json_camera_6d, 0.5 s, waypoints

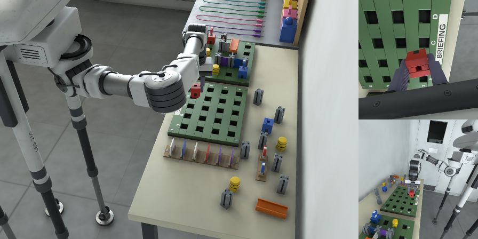R 59 -113 1419, 0 73 68, -100 -1 2, 33. Base. Camera 1807, 0 -73 -69
{"arm": {"position": [0.059, -0.113, 1.419], "rotation": [-0.016, 0.682, -0.731, -1.000, -0.007, 0.015], "gripper": 0.033}, "base": [0.000, 0.000, 0.000]}

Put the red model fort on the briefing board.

{"arm": {"position": [0.073, -0.164, 1.503], "rotation": [-0.225, 0.672, -0.706, -0.974, -0.147, 0.170], "gripper": 0.000}, "base": [0.001, 0.000, 0.000]}
